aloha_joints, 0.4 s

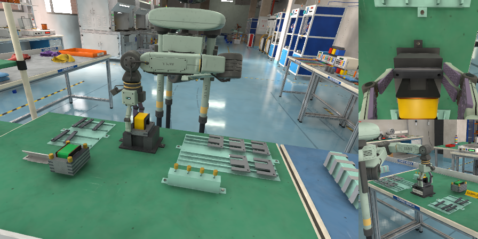R joints -47 104 81 123 73 90 12, 599 -114 85, 0 0 -100, -100 0 0, 95. Torso joints 613. Base. Camera 1325 186 466, -90 -14 -42, -18 98 6
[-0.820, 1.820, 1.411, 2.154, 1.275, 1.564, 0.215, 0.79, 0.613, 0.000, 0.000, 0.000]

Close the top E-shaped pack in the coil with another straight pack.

[-0.819, 1.817, 1.417, 2.157, 1.281, 1.560, 0.213, 0.71, 0.613, 0.000, 0.000, 0.000]
